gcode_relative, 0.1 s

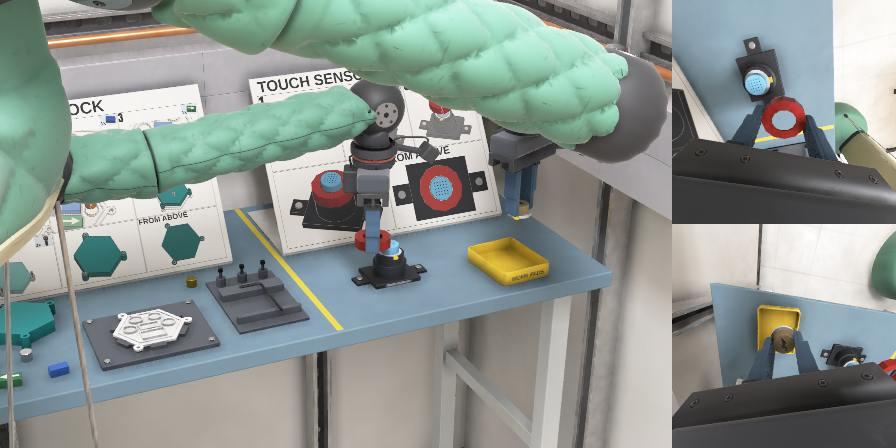R 871 -476 131, 0 0 -100, -90 44 0, 27. L 766 -271 92, -1 0 -100, -96 -27 1, 54. Base. Camera -679 -692 798, 86 29 -41, 31 -95 -1

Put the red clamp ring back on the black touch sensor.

T1 G91 G1 X0.3 Y-0.3 Z-0.4 A0.0 B0.0 C0.0 S22.0
T2 G91 G1 X13.0 Y-4.4 Z-0.7 A0.0 B0.2 C2.2 S44.6
